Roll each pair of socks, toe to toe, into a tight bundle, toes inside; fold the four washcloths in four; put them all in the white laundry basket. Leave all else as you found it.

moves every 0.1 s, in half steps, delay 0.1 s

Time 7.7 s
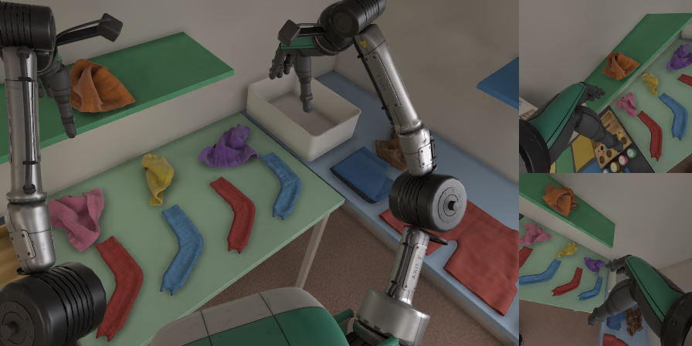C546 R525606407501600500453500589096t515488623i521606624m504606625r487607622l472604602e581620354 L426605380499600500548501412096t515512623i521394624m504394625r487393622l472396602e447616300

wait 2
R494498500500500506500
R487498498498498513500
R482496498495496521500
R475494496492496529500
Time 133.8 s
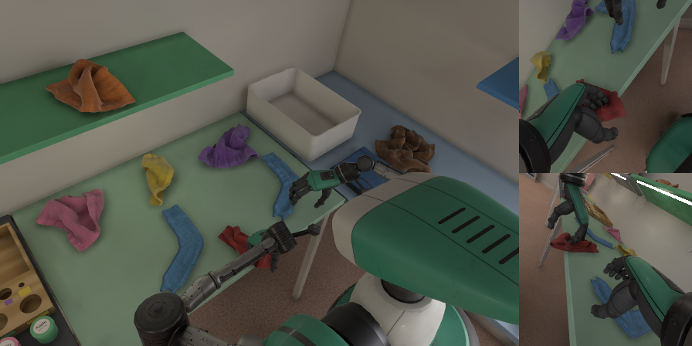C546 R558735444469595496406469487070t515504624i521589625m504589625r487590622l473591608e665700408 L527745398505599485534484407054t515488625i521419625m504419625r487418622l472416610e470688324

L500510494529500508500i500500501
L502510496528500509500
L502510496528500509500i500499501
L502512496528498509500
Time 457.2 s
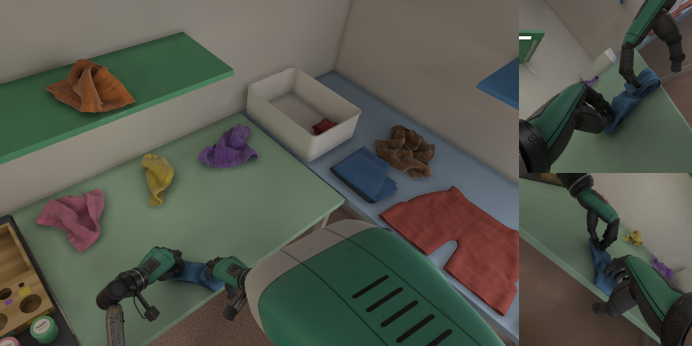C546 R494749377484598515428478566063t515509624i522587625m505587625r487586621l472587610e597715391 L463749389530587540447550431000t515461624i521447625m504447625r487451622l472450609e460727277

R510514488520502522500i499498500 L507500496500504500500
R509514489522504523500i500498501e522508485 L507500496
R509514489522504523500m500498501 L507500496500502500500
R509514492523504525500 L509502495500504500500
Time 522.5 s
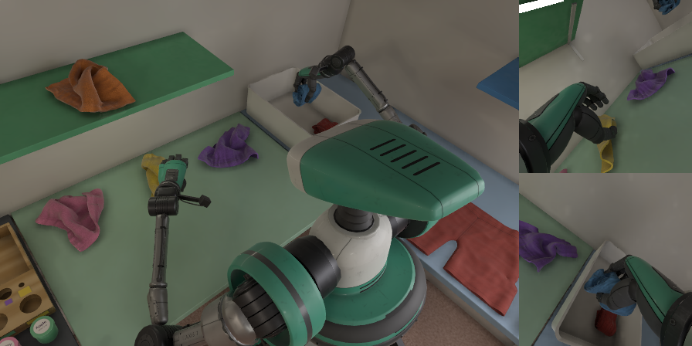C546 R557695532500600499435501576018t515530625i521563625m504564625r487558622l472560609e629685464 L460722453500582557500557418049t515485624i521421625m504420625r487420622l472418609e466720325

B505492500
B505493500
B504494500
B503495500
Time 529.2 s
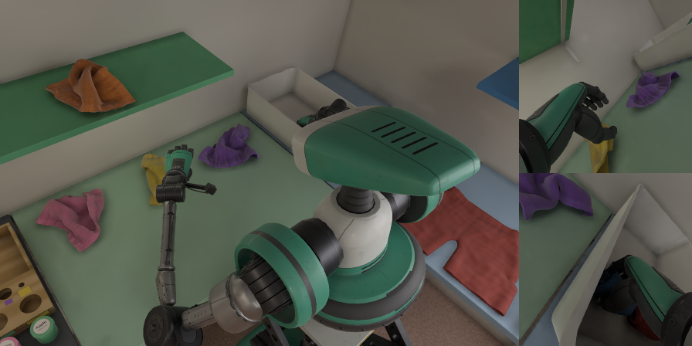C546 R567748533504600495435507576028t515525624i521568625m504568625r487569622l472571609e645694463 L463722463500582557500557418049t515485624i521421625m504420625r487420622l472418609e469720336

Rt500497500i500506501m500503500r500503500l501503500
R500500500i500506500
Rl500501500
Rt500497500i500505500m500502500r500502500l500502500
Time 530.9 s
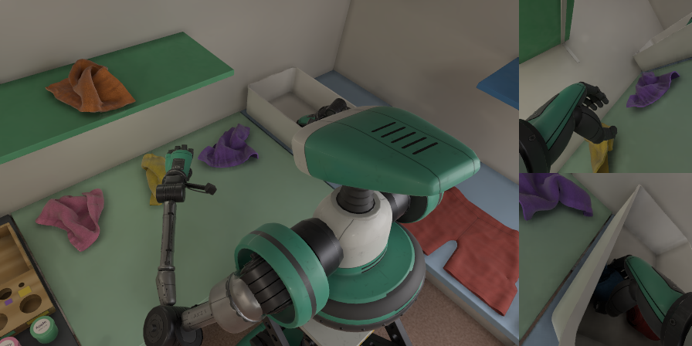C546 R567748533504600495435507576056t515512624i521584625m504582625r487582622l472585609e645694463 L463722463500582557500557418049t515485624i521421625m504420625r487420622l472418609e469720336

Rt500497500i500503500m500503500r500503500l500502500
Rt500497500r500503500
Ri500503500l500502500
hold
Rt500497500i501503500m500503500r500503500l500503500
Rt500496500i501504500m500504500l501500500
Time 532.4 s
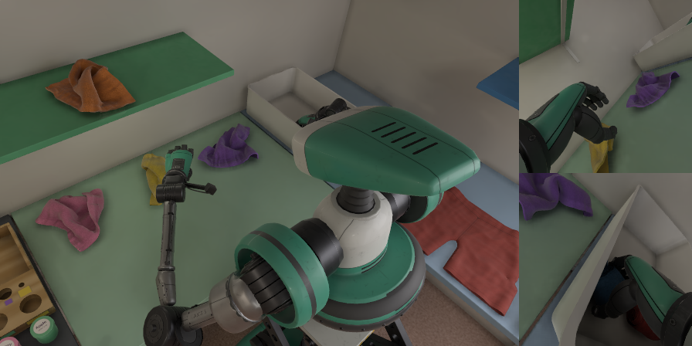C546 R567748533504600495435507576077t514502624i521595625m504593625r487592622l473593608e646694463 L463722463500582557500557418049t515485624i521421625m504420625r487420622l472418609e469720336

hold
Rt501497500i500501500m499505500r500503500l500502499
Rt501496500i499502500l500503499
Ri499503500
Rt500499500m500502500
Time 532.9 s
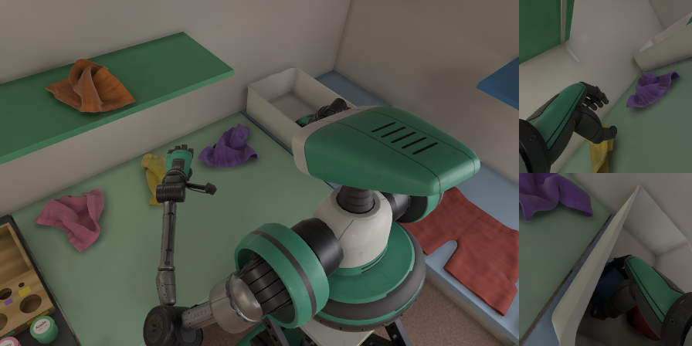C546 R567748533504600495435506576083t515498624i521595625m504598625r487596622l473595607e646694463 L463722463500582557500557418049t515485624i521421625m504420625r487420622l472418609e469720336

Rt500497500i500503500m500504500r500503500l500503499
R500500500i500503500r500504500
hold
Ri501501500
Rm501500500
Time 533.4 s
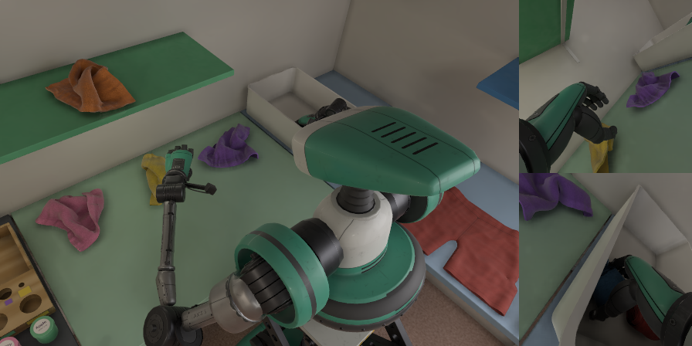C546 R567748533504600495435507576092t515494624i521600626m504602625r487600622l473598606e646694463 L463722463500582557500557418049t515485624i521421625m504420625r487420622l472418609e469720336

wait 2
Rm500499500
Rm500498501
hold
Rm500497501
Ri500499499
Rt500498500i500501500m500499500r500502500l499503498
R500498500m500501500
R499494501t500498500i500502500
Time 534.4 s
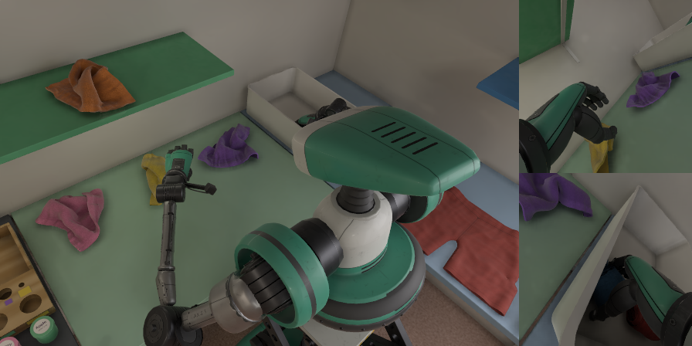C546 R566748533504600495435506576092t515493624i521601625m504601626r487601622l473598605e646694464 L463722463500582557500557418049t515485624i521421625m504420625r487420622l472418609e469720336

R497492503t500498500i500502500m500503500r501503500l499505498
R496490504
R494486505t500498499i500503499m500503499r500503500l500505497
R494484508t500498499r500502500
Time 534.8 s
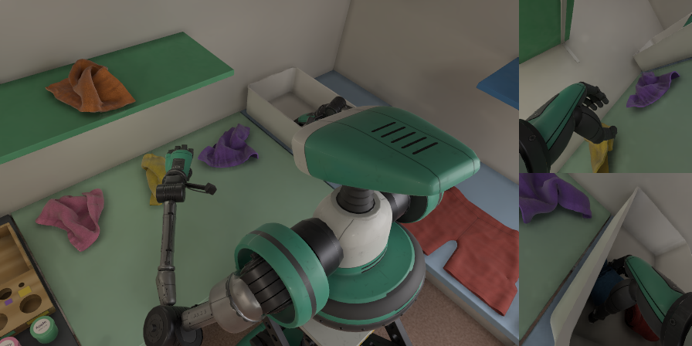C546 R566746534504600495435507576096t515491624i522603625m504603626r488604622l472602604e645694464 L463722463500582557500557418049t515485624i521421625m504420625r487420622l472418609e469720336

R494482508t500497499i499502499m500503500r500502500l500502499
R491478508l500501500
R494466505i500504499
R497452506
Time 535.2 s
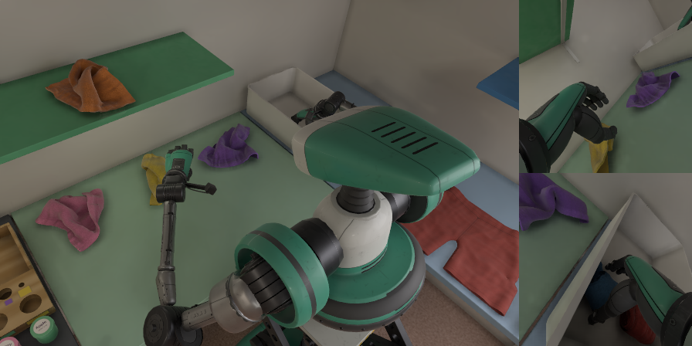C546 R564742536504600495435507576096t515488623i521602625m504607625r488607622l472604602e643695465 L463722463500582557500557418049t515485624i521421625m504420625r487420622l472418609e469720336

R500444503
R499440501
R499432499501500501500
R500424497503500503500
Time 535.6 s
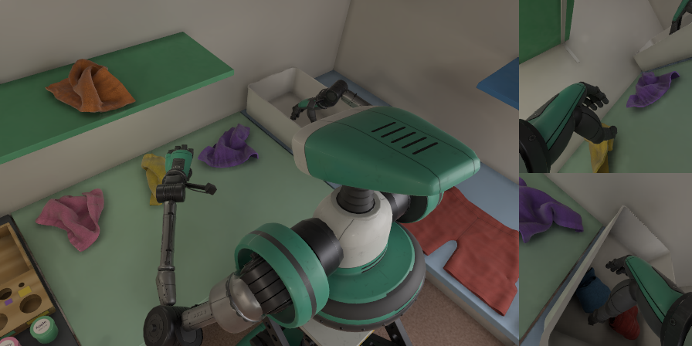C546 R564730536504600495435506576096t515488623i521606624m504607625r488607622l472604602e642692467 L463722463500582557500557418049t515485624i521421625m504420625r487420622l472418609e469720336

R502418496506500503500
R502418493506500503500
R502418493504500504500
R502426496503500503500
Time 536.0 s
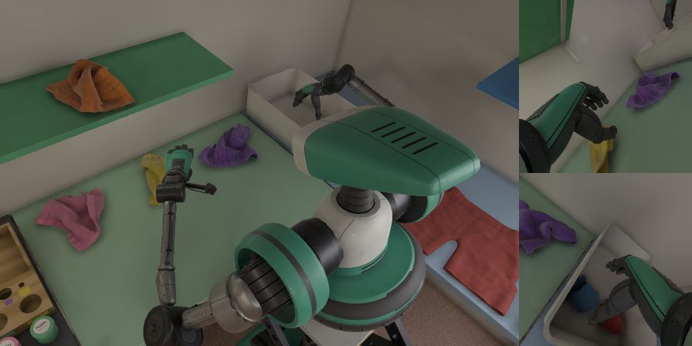C546 R564712535501600499435502576096t515488623i521606624m504607625r488607622l472604602e644687468 L463722463500582557500557418049t515485624i521421625m504420625r487420622l472418609e469720336

R500452497
hold
hold
R500500500
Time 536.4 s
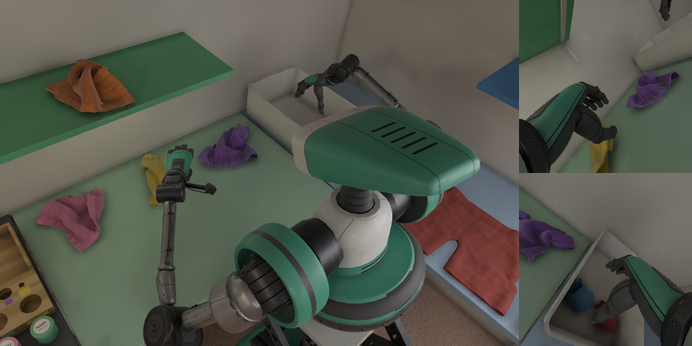C546 R564704535501600500436501576096t515488623i521606624m504607625r488607622l472604602e643685469 L463722463500582557500557418049t515485624i521421625m504420625r487420622l472418609e469720336

hold
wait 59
R485500475504500504500t500504501i500497501m500496500r500496500l500498501 L503504506503502500500
R470502454510500507500t500508501i500494501m500497500r500497500 L504510510
R464502444510500507500t500507501i500493501m500495500r500496500l500498501 L505512512504502499500
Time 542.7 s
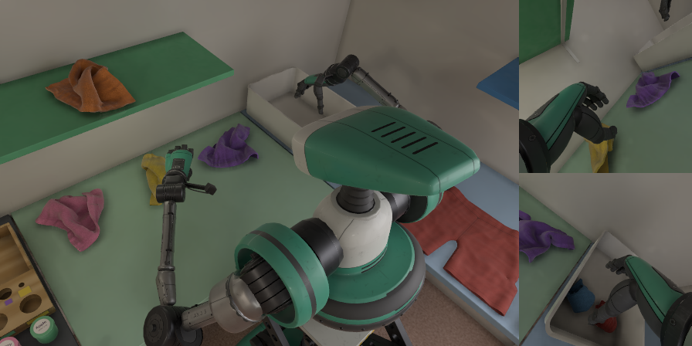C546 R563704533499600501436499576096t515488623i521605624m504606625r488606622l472604603e644684468 L463722464500582558499558418049t515485624i521421625m504420625r487420622l472418609e469720336

R462502445510500507500t500507501i500494500m500495500r500496500l500497502 L505510512506502500500
R464504446510500510500t500505500i500495500m500495500r500496500l500494503 L504512513506502500500
R464510446510500510500t500506500i500495500m500495500r500494500 L505512514506502500500m500501500r500501500l500501500
R464514449511502509500i500496500m500495500 L507512516506502500500
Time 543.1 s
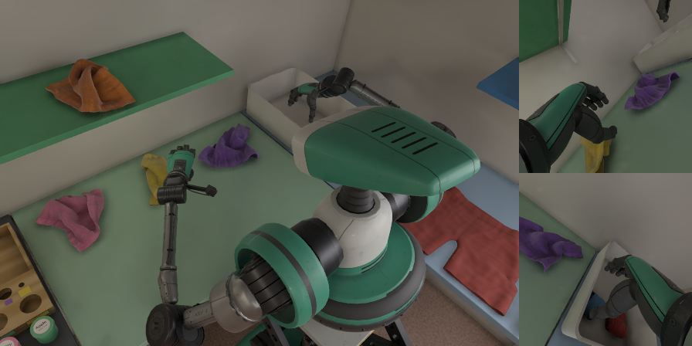C546 R555705522493599509436489576085t515498624i521596625m504600625r488600622l472599605e649683466 L464725467501580561498561420049t515485624i521421625m504420625r487420622l472418609e470721337

R463522452514502512500t500505500i500495500m500495500r500496500l500498501 L507514516504502499500t500499500i500501500m500502500r500502500
R466528455515504513500i500496500m500495500r500496500l500495502 L507514516504502499500t500495500i500502500m500501500l500501500
R466530455515504510500t500505500i500495500m500495500r500496500l500493503 L508516517506502500500t500499500m500501500l500502500
R465530456515504510500m500495500r500496500 L508516517506502500500t500496500m500501500
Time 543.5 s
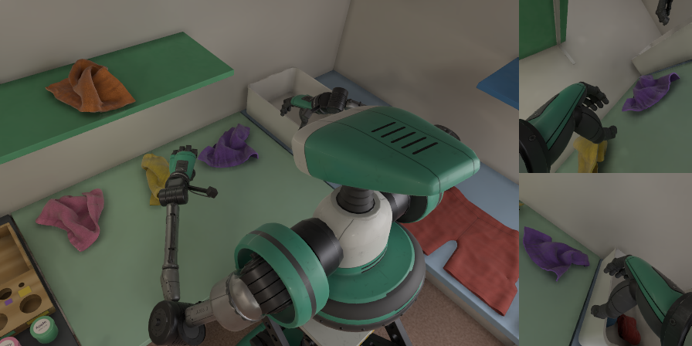C546 R547709512485597519439476575073t515503624i521590625m504594625r488595622l472595607e651684463 L465728470503577563497563423047t515484624i521422625m504422625r487421622l472419609e471721339

R465532456515502513500t500505500i500495500m500495500r500496500l500495501 L506516519504502499500t500500501m500502500r500501500
R465536459515502513500m500495500r500496500 L506516519504504499500t500497500i500501500m500501500
R464540465517504512500t500505500i500495500m500495500r500496500l500496500 L508518520506504500500t500501500
R463548475519506515500m500495500r500495500 L509520522
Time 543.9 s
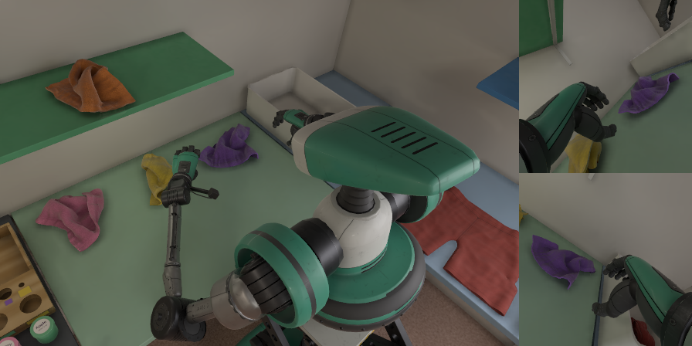C546 R539716503477593530443462573062t515508624i521585625m504587625r488589622l472587609e649695461 L467731474504575566496566425043t515481624i521423625m504424625r487422622l472421609e472722342

R462556483523508516500t500504500m500499500r500493500l500495500e474574464 L512520524503500500500
R462562489523508516500t501515499i500492500m500496500r500493500 L513520526503500500500
R463566493526508516500t500504500i500495500m500495500r500497500l500497500 L512522527503502500500
R462570494526508516500t500502500i500496500r500495500l500497500 L512522527503502500500
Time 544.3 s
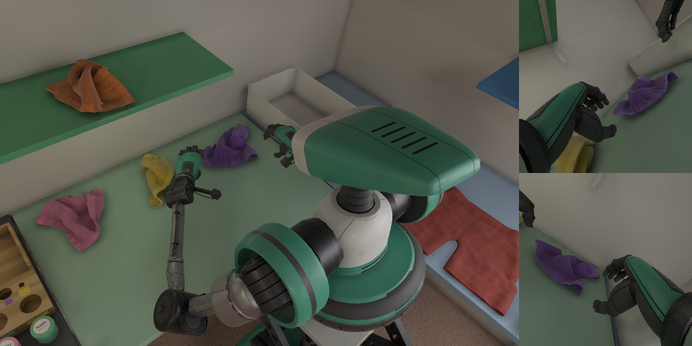C546 R531728499469584545452445569052t515515624i521580625m504583625r488582622l472582609e643711453 L469736480505573568495568427044t515482624i521424625m504423625r487423622l472421609e473722347

R465566495523508516500t499498500m500498500 L511520523503502500500
R477540496515504510500t500505500i500497500 L508512514503500500500
R492514497t499500500i500499500m500498500
Rt500502500i500498500 L500500500
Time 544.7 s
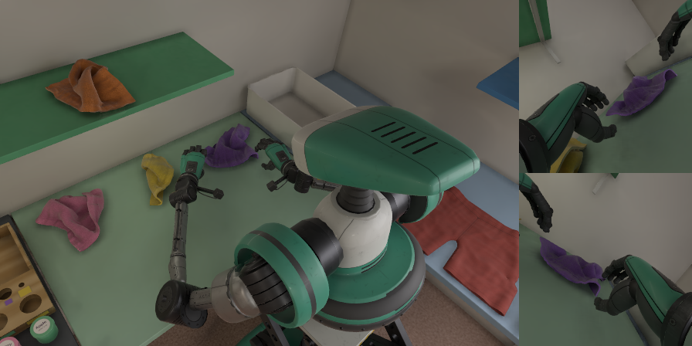C546 R523740498463572558462431561044t515519624i521576625m504579625r488577622l472579609e636724441 L471740485506572569494569428044t515482624i521424625m504423625r487423622l472421609e473722351

Rt500497500i500501500m500498500
R501498501
hold
R501498501i500501500
R501496501
hold
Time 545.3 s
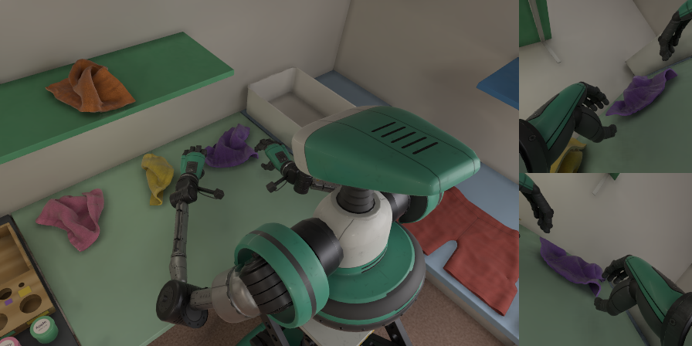C546 R523740498462572559462430561043t515518624i521576625m504577625r488577622l472579609e636724441 L471740485505572569494569428044t515482624i521424625m504423625r487423622l472421609e473722351

hold
hold
R491506511501504499500 L501504510
R482510522503508500500 L501510521501502499500
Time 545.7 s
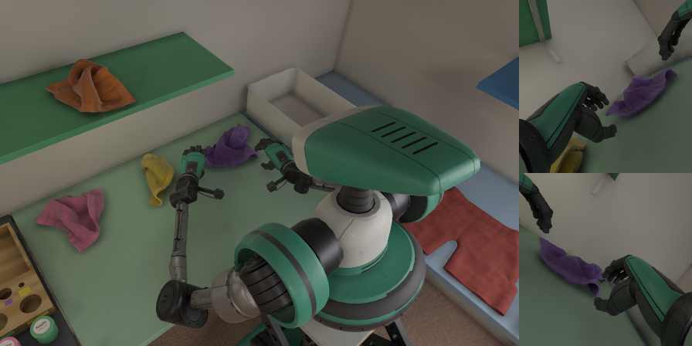C546 R523740498463572559462430561044t515518624i521576625m504577625r488577622l472579609e636724441 L471740485505572569494569428044t515482624i521424625m504423625r487423622l472421609e473722351

R479514528501508501500e466514504 L502512528
R479514528500508500500 L500512527503500500500
R481514526500508500500 L502512526
R481512523501508501500i500499500r500499500 L501512524r500501500l500501500e513502526
